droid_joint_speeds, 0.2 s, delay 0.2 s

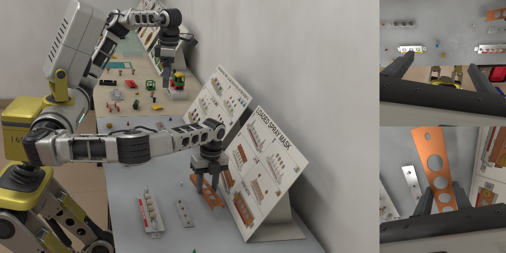R joints 105 22 -106 70 -73 85 -67, 540 -123 66, 0 0 -100, 92 38 0, 40. L joints 155 24 -122 82 -35 102 -134, 380 137 338, 0 0 -100, 0 -100 0, 110. Torso joints 272. Base. Camera 451 -1409 864, 1 91 -41, 100 2 7

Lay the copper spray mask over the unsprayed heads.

[0.21, 0.61, 0.01, 1.26, -0.06, -0.08, 0.78, 0.73, 0.00, 0.00, 0.00, 0.00, 0.00, 0.00, 0.00, 0.00, 0.000, 0.000, 0.000, 0.00]
